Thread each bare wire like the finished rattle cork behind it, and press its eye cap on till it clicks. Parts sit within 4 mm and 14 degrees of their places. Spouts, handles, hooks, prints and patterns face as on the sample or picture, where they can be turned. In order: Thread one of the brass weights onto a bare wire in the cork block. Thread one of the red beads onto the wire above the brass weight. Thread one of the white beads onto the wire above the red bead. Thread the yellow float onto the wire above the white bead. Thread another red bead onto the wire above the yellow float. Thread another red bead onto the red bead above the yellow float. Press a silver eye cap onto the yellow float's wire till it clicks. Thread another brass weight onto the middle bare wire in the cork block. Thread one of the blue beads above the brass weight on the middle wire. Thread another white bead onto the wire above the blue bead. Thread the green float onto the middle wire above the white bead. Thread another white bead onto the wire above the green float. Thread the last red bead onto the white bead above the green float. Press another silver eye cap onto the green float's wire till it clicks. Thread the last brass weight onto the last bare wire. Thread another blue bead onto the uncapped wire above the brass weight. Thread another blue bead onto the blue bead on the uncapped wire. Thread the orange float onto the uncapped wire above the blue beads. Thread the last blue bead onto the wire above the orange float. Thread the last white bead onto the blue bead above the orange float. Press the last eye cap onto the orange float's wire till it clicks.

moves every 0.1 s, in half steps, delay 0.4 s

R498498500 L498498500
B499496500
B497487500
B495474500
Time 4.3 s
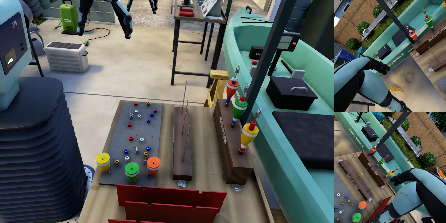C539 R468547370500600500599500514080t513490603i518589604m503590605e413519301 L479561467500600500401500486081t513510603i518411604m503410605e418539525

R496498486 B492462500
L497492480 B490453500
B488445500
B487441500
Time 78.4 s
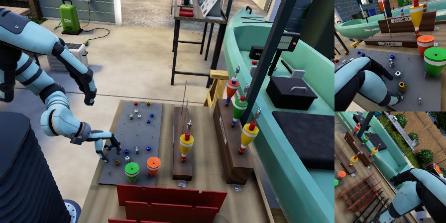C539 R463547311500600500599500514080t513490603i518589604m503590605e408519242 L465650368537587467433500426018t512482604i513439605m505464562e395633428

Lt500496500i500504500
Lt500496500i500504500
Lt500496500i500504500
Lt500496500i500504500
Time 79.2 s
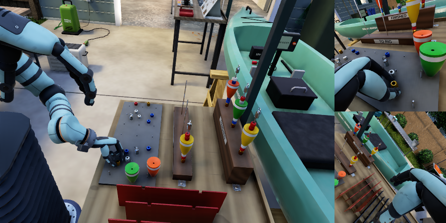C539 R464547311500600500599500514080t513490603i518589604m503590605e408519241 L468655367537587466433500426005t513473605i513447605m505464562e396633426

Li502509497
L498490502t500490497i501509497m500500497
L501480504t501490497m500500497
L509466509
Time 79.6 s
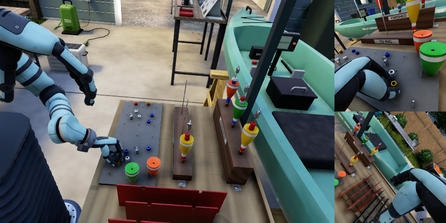C539 R463547311500600500599500514080t513490603i518589604m503590605e408519242 L468655367537587466433500426003t513472604i513449605m505463562e396633426

L520452515500502500500m500500497
L536440527500508500500e535478519
L552432537500512500500e547464534
L561428544500512498500m500500498e550458537
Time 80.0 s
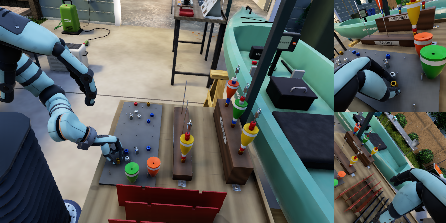C539 R464547311500600500599500514080t513490603i518589604m503590605e408519242 L468652367537587467433500426002t513471604i513449605m505463558e396633425

L568430549500512498500
L570434551500514500500
L570436551500514500500m500499499
L570436553500512498500e542440538
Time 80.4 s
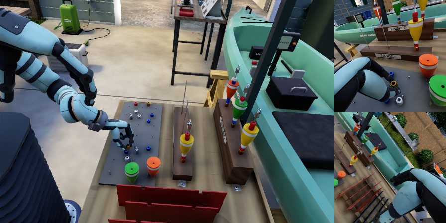C539 R464547311500600500599500514080t513490603i518589604m503590605e408519242 L478639374534587464428500431002t513471604i513449605m505463555e403629429

L570438553500512498500
L572442552500514498500
L572442552498514498500
L572444552500512500500
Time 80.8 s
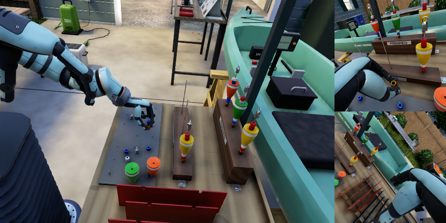C539 R464547311500600500599500514080t513490603i518589604m503590605e408520241 L494625384530587461421500438002t513471604i513449605m505463553e413618437

L568448549500512500500
L556456540500510498500
L541468531500506498500
L519482518
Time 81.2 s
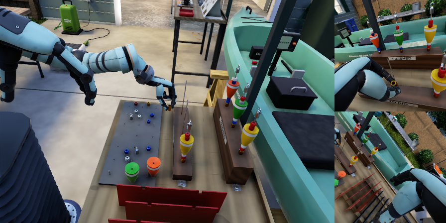C539 R464547311500600500599500514080t513490603i518589604m503590605e408519241 L508614394527587458416500446002t513471604i513449605m505462553e421605443

L503494506
hold
hold
hold
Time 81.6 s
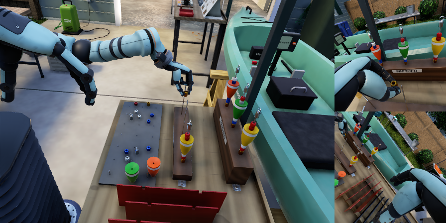C539 R464547311500600500599500514080t513490603i518589604m503590605e408519241 L522605403523586456412499453002t513471604i513449605m505462553e427594443

hold
hold
L498498500500502500500
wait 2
L502498488
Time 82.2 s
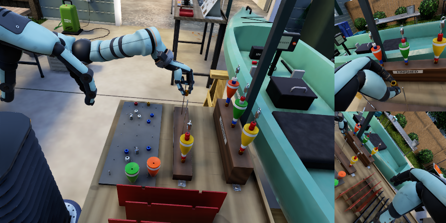C539 R464547311500600500599500514080t513490603i518589604m503590605e408519241 L522605404524586456412500452002t513471604i513449605m505462553e428593443

L509502475
L505504481
L499506496
L498510500
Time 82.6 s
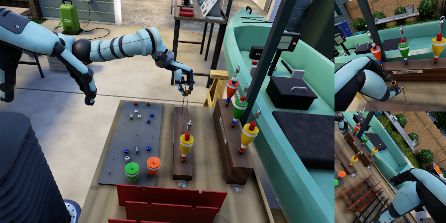C539 R463547311500600500599500514080t513490603i518589604m503590605e408519241 L522605403523587456412500453002t513471604i513449605m505462553e428593443

L496514503
L496524503
L498536500
L498554498
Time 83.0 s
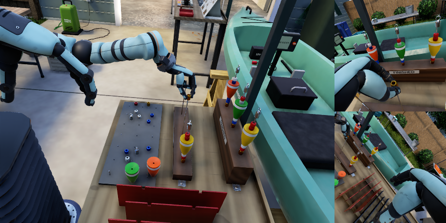C539 R464547310500600500599500514080t513490603i518589604m503590605e408519241 L524607400523587456412500453002t513471604i513449605m505462553e429593440

L496572501
L498582502
L498584500e489526492
L496584501e491522491
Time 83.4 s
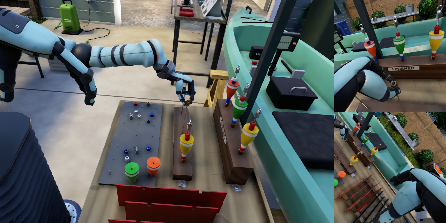C539 R463547311500600500599500514080t513490603i518589604m503590605e408519241 L524614400523587456412500453002t513471604i513449605m505462553e428596440

L496580503
L496568503
L498550500
L498534500
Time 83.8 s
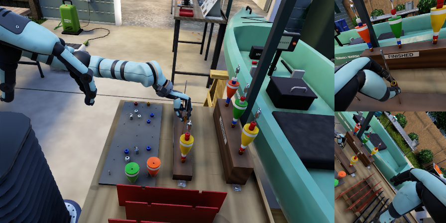C539 R463547311500600500599500514080t513490603i518589604m503590605e408519241 L524633400523587456412500453002t513471604i513449605m505462553e425603438

L496518501
L496506501
hold
hold
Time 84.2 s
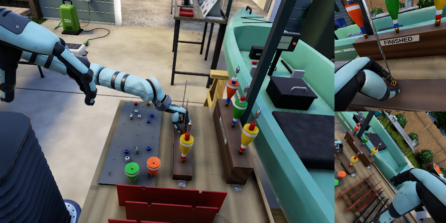C539 R464547311500600500599500514080t513490603i518589604m503590605e408519241 L524647400523587455412500453002t513471604i513449605m505462553e423607435

Lt500495499i501505499
L496496503t500501500i500501500
Li500499500
Lt500501500i500498500
L496496503t500502500i500498500
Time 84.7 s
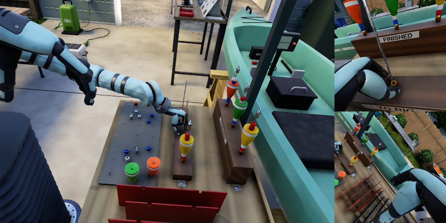C539 R463547311500600500599500514080t513490603i518589604m503590605e408519241 L524649400523587456412500453002t513471604i513449605m505462553e422608435

L495494505t500503500i500497500
L489490510t500510500i500491500m500501503
L479486511t500512500i500490500
L460484504m500500505
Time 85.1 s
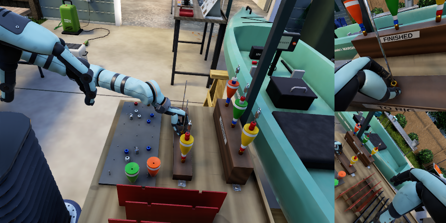C539 R464547311500600500599500514080t513490603i518589604m503590605e408519241 L524649400523587456412500453005t513472604i513447605m505462553e422608435

L440484492m500500505
L420488477m500500505
L406492463m500500504e447542524
L403498457e448540516
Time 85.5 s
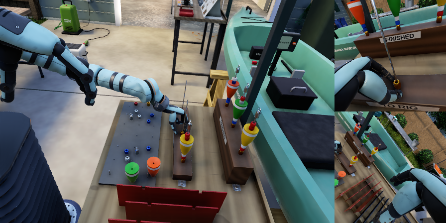C539 R464547311500600500599500514080t513490603i518589604m503590605e408519241 L521648402523587456412500453017t513480604i513440605m505463555e420609438

L409504456m500500501e450538503
L430510463e461530495
L454516474e475522491
L478512485e489512493
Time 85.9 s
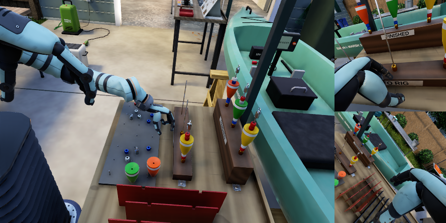C539 R463547311500600500599500514080t513490603i518589604m503590605e408520241 L505646397524586456412500453023t513485604i513436605m505463561e410617444

L493502495
hold
hold
L507508491t500497500i500502500
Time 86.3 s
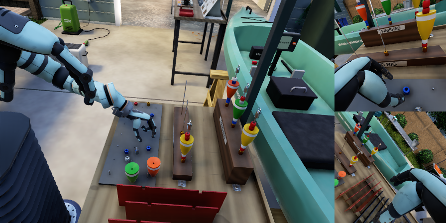C539 R463547311500600500599500514080t513490603i518589604m503590605e408519241 L490648390524587456412500453024t513486604i513436605m505463562e401625444

L516520484t500495500i500504500
L516522484i500504500
L510520488t500496500i500504500
L503514495t500496500i500504500
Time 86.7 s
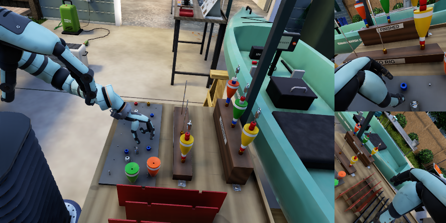C539 R464547311500600500599500514080t513490603i518589604m503590605e408519241 L489649389523587456412500453024t513486604i513436605m505463562e400625444

L500506500i500504500
Lt500496500i500504500
L498498500t500496500i500504500
Lt500496500i500504500
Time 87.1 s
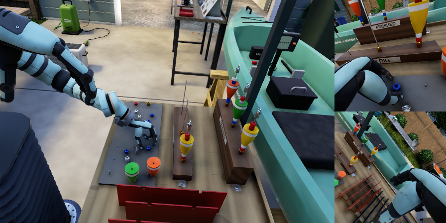C539 R464547311500600500599500514080t513490603i518589604m503590605e408519241 L493654385523587456412500453017t513481604i513440605m505463562e402625440

Lt500496500i500504500
Lt499496500i500504500
Lt499496500i499500500
Lt500498500
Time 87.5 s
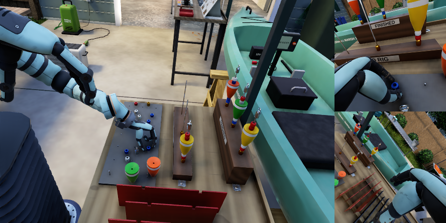C539 R463547311500600500599500514080t513490603i518589604m503590605e408519241 L493655385523587456412500453010t513477604i513445605m505463562e402626439

Lt500497499i500505499
Lt501493497i502510497m500500498
Lt501490497i502512496m500500497
hold
